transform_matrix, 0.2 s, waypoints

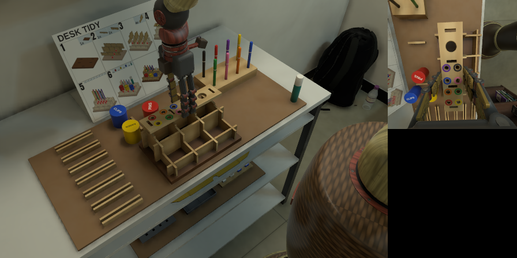R 584 -71 937, -6 2 -100, -93 37 6, 57. Base. Camera 182 521 1604, 35 -58 -74, -86 -51 -1
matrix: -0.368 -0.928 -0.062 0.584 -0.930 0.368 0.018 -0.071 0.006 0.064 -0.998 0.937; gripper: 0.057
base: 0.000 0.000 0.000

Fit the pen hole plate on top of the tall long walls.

matrix: -0.369 -0.928 -0.055 0.584 -0.930 0.368 0.013 -0.070 0.008 0.056 -0.998 0.902; gripper: 0.048
base: 0.000 0.001 0.000
